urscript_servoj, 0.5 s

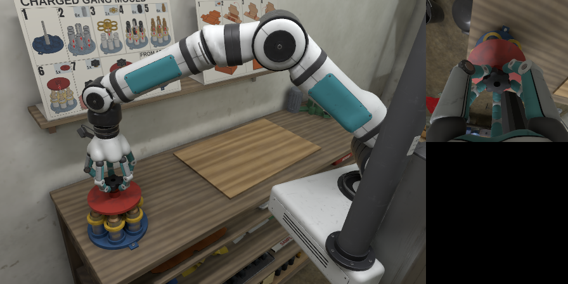R joints -58 44 74 0 62 169, 408 551 171, 0 0 -100, -37 -93 0, 47, tips 0 -29 146, 30 -10 147, 21 26 147, -19 26 147, -26 -9 146. Torso joints 740. Base. Camera -305 629 723, 76 -40 -52, -42 -90 7
servoj([-1.0061, 0.7722, 1.2953, -0.0017, 1.0738, 2.9541])
rq_move(179)
set_thumb([0.000, -0.029, 0.146])
set_index([0.030, -0.010, 0.147])
set_middle([0.021, 0.026, 0.147])
set_ring([-0.019, 0.026, 0.147])
set_little([-0.026, -0.009, 0.146])
set_torso([0.740])
set_base([0.000, 0.000, 0.0000])

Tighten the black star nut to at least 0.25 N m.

servoj([-1.0047, 0.7669, 1.3027, 0.0003, 1.0644, 2.8643])
rq_move(163)
set_thumb([0.000, -0.036, 0.146])
set_index([0.036, -0.012, 0.147])
set_middle([0.025, 0.031, 0.148])
set_ring([-0.023, 0.031, 0.147])
set_little([-0.033, -0.011, 0.146])
